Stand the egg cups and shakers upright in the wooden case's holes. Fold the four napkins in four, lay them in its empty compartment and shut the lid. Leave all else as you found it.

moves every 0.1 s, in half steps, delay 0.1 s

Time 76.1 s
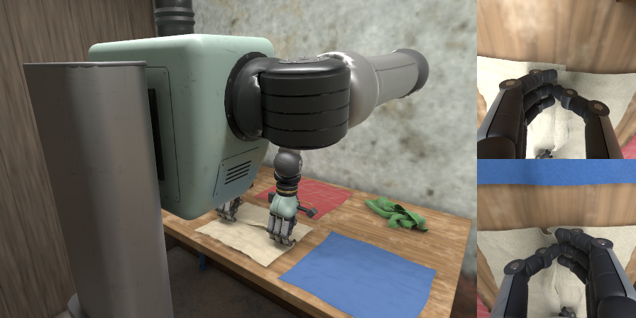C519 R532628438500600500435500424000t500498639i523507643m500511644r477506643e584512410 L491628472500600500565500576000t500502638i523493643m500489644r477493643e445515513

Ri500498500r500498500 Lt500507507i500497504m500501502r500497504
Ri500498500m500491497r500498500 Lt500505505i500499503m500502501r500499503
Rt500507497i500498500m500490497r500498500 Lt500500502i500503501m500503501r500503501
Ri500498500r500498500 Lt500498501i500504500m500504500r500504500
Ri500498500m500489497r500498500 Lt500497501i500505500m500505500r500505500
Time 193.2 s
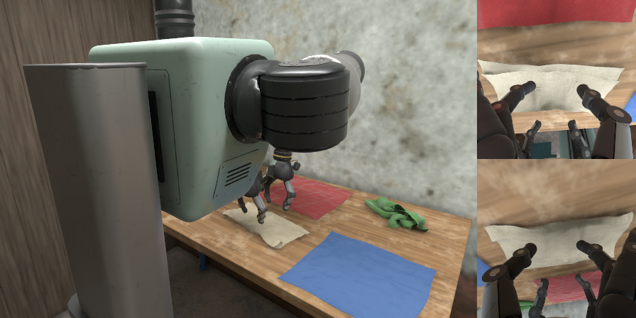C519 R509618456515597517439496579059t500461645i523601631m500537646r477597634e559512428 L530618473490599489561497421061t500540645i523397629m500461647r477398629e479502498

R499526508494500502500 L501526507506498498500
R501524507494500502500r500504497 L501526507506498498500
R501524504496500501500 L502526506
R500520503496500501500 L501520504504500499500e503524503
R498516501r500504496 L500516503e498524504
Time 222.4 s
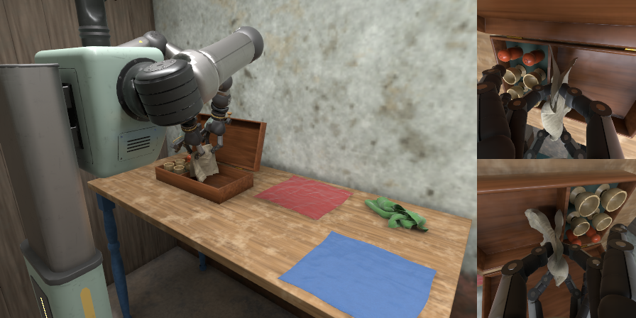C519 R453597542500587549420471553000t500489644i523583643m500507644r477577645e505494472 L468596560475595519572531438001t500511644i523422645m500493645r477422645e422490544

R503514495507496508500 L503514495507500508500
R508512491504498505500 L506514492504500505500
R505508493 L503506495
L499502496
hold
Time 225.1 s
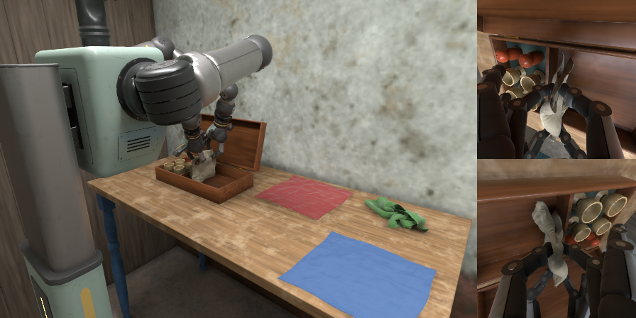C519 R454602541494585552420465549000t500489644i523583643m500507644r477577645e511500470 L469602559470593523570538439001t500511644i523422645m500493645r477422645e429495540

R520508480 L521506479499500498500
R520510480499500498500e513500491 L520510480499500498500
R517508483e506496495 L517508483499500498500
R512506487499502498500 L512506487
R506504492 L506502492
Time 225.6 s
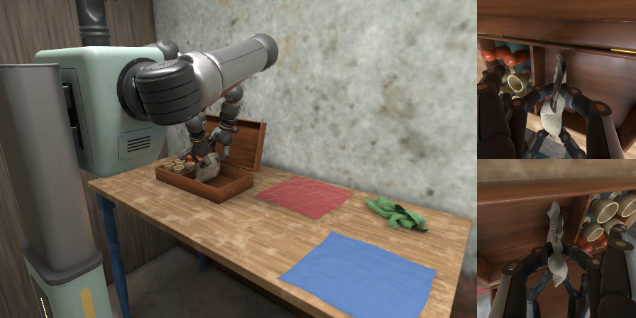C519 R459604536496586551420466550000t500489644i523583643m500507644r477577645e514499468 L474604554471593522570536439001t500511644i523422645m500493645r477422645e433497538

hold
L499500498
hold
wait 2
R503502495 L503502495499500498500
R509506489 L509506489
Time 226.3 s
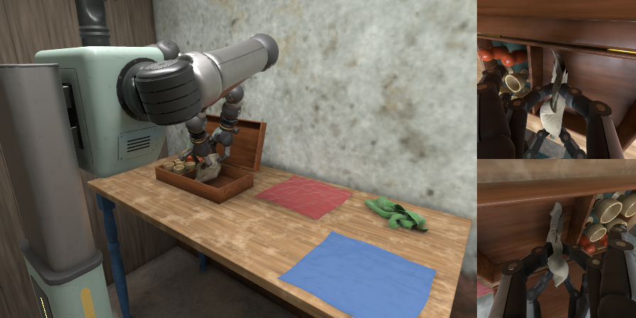C519 R460605536496586551420467550000t500489644i523583643m500507644r477577645e515500467 L475605554471593522570536439001t500511644i523422645m500493645r477422645e434498537

R515510484500500497500 L514510485
R517514483 L517512483
R518514484499500498500 L518514482500500497500
R518514484 L517514483
R517516483 L515516484499500498500
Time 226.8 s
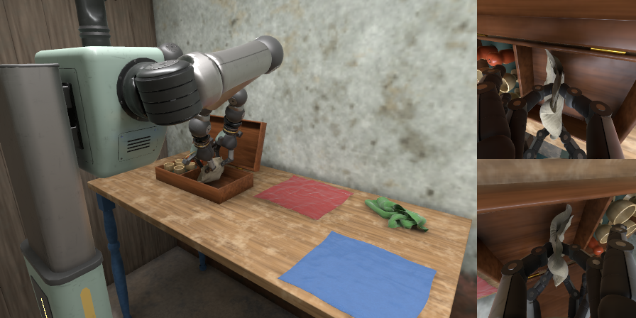C519 R464608532498586550420468551000t500489644i523583643m500507644r477577645e518501466 L480608550473594521571535439001t500511644i523422645m500493645r477422645e437501535

R515518484 L514518485499500498500
R514520485499502498500 L515520487
R512520487 L514520485499500498500
R512522487e504510499 L512520487
R514522488499500498500 L512520487
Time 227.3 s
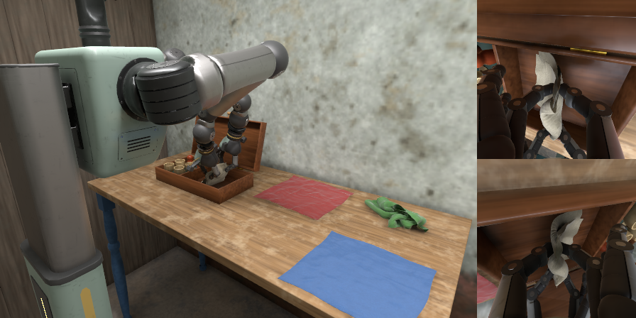C519 R469614528499587550420469552000t500489644i523583643m500507644r477577645e521504464 L484614546473594520571533438001t500511644i523422645m500493645r477422645e440505532

R511520488 L511522488500500497500
R509520489 L509522489
R506520492499502498500 L506520492499500498500
R505522493 L505520493
R503518495 L503518495499500498500
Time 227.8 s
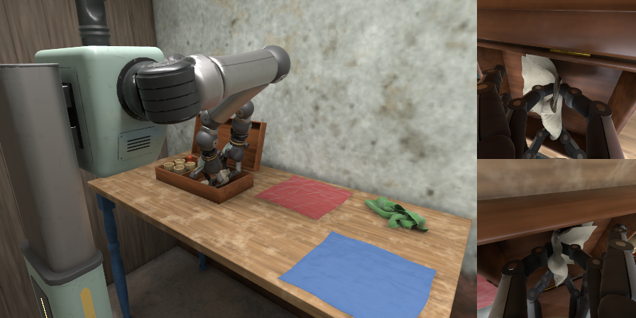C519 R472620526500587549420471553000t500489644i523583643m500507644r477577645e522507463 L487620544474595519572532438001t500511644i523422645m500493645r477422645e443510530

R503514495499500498500 L503514495
R502508496 L500508497
L499502498
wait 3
Ri500507495r500501500
Rt500503498m500496498r500507497 Lt500497498i500494497m500505497r500494497
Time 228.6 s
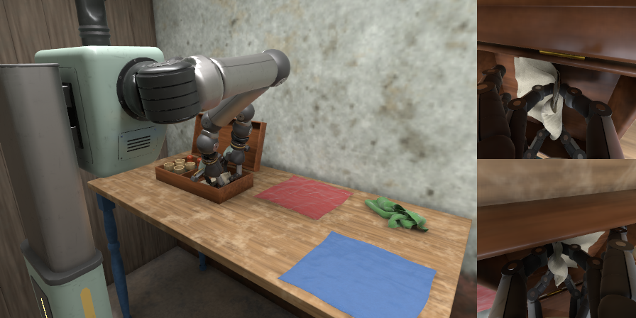C519 R472623525501588548420472553000t500489644i523583643m500507644r477577645e522510464 L487623543475595519572531438001t500511644i523422645m500493645r477422645e444513529

Rt500495500i500514490m500506501r500515491 Lt500504500i500484491m500495500r500486492
Rt500490501i500519486m500513502r500522485 Lt500510501i500482489m500488502r500482489
Rt500489501m500514502r500518487 Lt500510501m500487502r500483489
Rt500492501i500511491m500509502r500512491 Li500489492r500487490
Rt500496501i500504496 Li500492494r500493494
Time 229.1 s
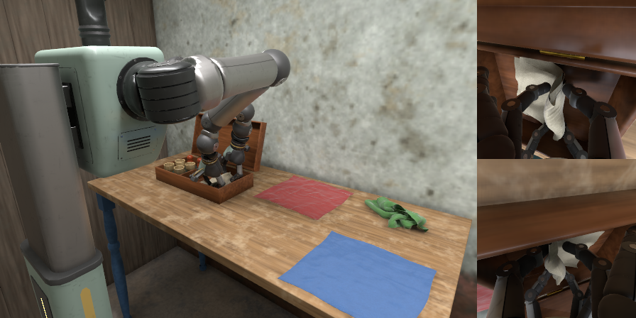C519 R472623525501588548420472553020t500480645i523599632m500518646r477599632e522510464 L487622543475595519572531438019t500519645i523404635m500482646r477402633e444513529

Rt500499500i500502498 Lm500499500
R499498498
R500494497 L499494496499500498500r500498498
R503488495500500497500 L502488493
R506484492 L505484490497500497500
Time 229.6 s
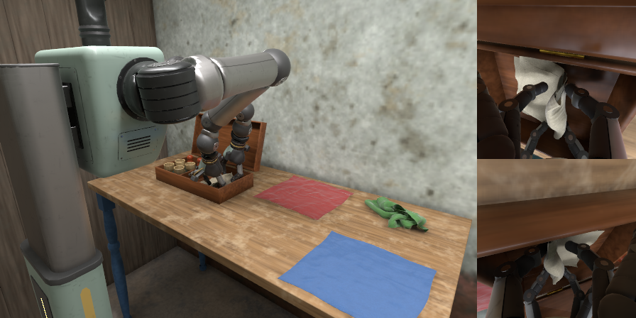C519 R472622525501588548420472553024t500479645i523602630m500520647r477603629e522509463 L487622543475595519572531438024t500522645i523397629m500480647r477402633e444512530

R509482489497502497500e497482500 L507482486r500497498
R512484487e497476497 L510482487497500497500
R512484487497502497500e500484497 L512484487496500495500r500496496
R512486487496502495500e502488496 L514486488496500495500r500497497
R514486488496502495500e500488497 L514486485496500495500
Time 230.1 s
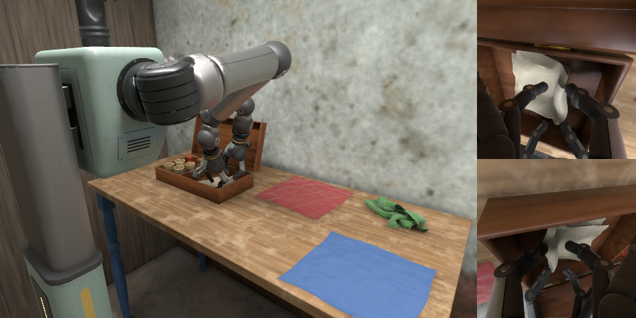C519 R476618522504588546420475555024t500479645i523602630m500520647r477603629e523505462 L490617540478596516573527437024t500522645i523397629m500480647r477400631e443509530

R512488487496502495500e500488497 L511488485496500495500
R511484488496504495500e496480498 L511484488498500494500
R505478490496504495500e494480500 L506478492496500495500
R502468496496502495500e492474499 L500468497496500495500
R498464501496502495500 L497462500496500495500
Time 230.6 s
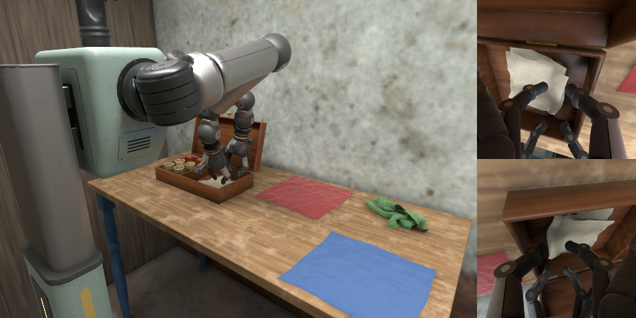C519 R479613520509590543421480557024t500479645i523602630m500520647r477603629e522500462 L494613537483598512574521436024t500522645i523397629m500480647r477398629e442507531

R496464501496502495500 L496464501496500495500
R497472500 L497470500
R497480500499500498500 L497482500499500498500
L499490498
R499496498
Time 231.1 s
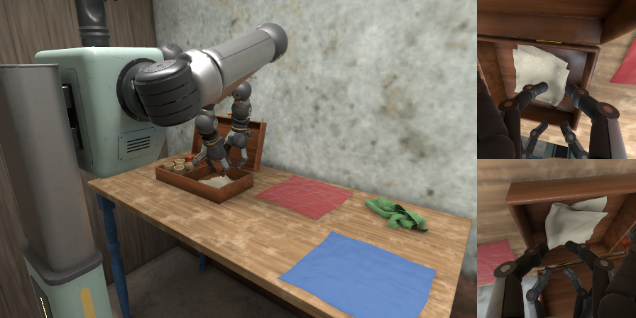C519 R478606520511591541421484559024t500479645i523602630m500520647r477603629e520494461 L493606537486598510574518436024t500522645i523397629m500480647r477398629e438501534

L499498498
hold
R499498498t500498500m500501500 L499498498t500502500m500498500
R502492496499498498500t500495500m500505500 L496494498499498498500t500506500m500494500
R506486492496494498500t500491500m500508500 L493486498497494497500t500509500m500491500
R512472487493490498500t500489500m500511500 L489476499497488497500t500511500m500489500
R520462480493484498500t500489500m500511500 L485466497496482495500t500511500m500490500
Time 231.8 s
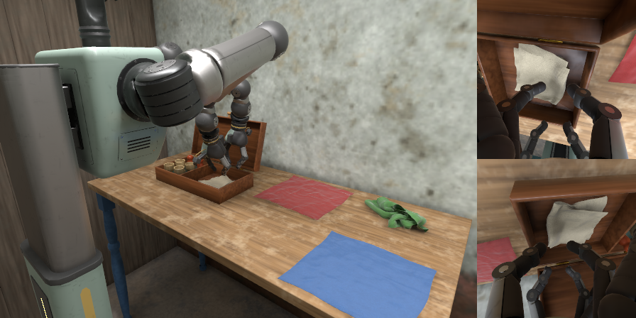C519 R479604519511591540419485557032t500475645i523602630m500524647r477603629e520492461 L493604537486599509576516437033t500526645i523397629m500475647r477398629e436500535

R526464481492480497500t500492500e521464463 L483464499496478493500
R530470482489478496500e520470465 L484468500496476493500
R531478487489474496500e521478466 L486478502499474496500t500502500e478486511
R531486490492470497500e519486467 L489486502503470497500e489484502
R530492492492468497500e518490474 L493490501504468499500e495482497
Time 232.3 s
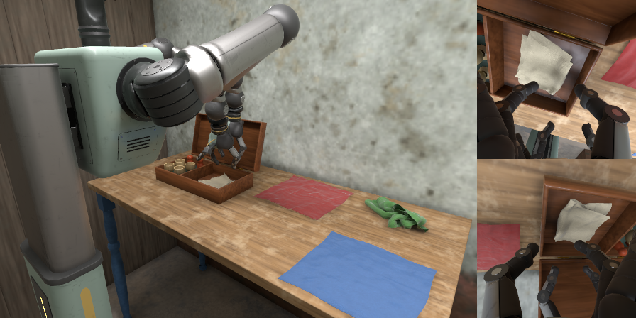C519 R486596515507594533409492541053t500464645i523602630m500535647r477603629e526484451 L489596538490599504588510454053t500536645i523397629m500466647r477398629e428495541

R532494494492468497500 L493492501504468499500e494488500
R532494494492470497500 L493494504504468499500
R530496492492470497500 L491496505504468499500
R532496494492470497500 L491496505505468496500
R532496494492468497500 L493496504505468496500e493496504
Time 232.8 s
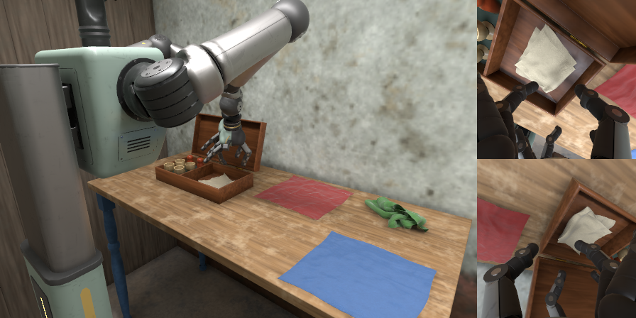C519 R495594513501596527401497514053t500464645i523602630m500535647r477603629e530482444 L487594539490599505598511483053t500536645i523397629m500465647r477398629e427493541

R532496494492468494500 L491496502504468499500e499486496
R532496494492470494500e506500492 L491496502504468499500e500490497
R530496492492470497500e512510490 L493496504506468498500
R530496492492470497500e511510491 L491496505506468498500
R532496494492470497500e509508495 L493496504504470499500
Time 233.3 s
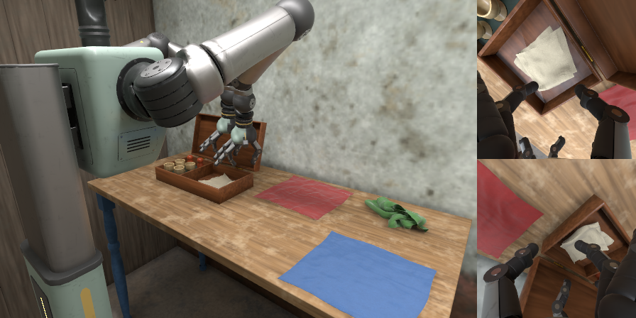C519 R504594511498598519401501484053t500464645i523602630m500535647r477603629e532482441 L486594540491599507599508514053t500536645i523397629m500465647r477398629e425492542

R532496494492468497500e509512498 L493496504503468497500e498496501
R532496494492468497500e503508500 L491496505503468497500e497488497
R532496494492470494500e501508502 L491496505504468499500
R532494494492468494500e503510503 L491494505506468498500
R530496492492468497500e500506506 L493494504506468498500
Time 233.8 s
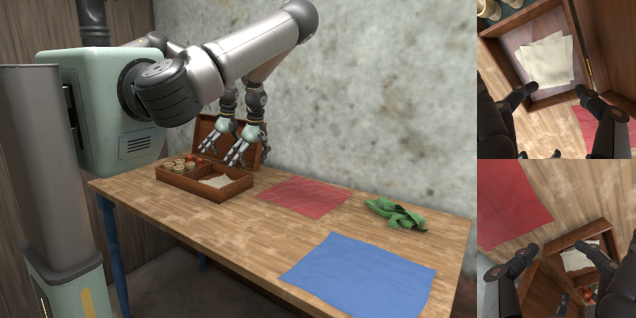C519 R513593510497599511410502457053t500464645i523602630m500535647r477603629e534484440 L484593542490599507590506542053t500536645i523397629m500465647r477398629e423491542

R532496494492470497500e499508508 L493496504504468499500
R529496494493470495500e499510508 L493498504504470499500e499496498
R525496495493474495500e497504508 L493496504503474497500e500486494
R522496495493480495500 L493496501503478497500e499488496
R513498497496486498500 L494498500502484499500
